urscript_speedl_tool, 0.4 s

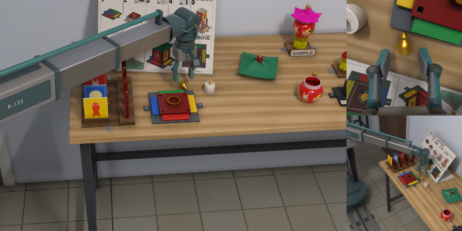R 77 1235 1610, 0 100 0, -91 0 -41, 46. Base. Camera 1284, 2 66 75, 100 -3 0

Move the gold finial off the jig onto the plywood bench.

speedl(in_tool([0.002, 0.001, 0.057, 0.00, 0.00, -0.02]), a=5)
rq_move(133)
set_base([0.000, 0.000, 0.000])
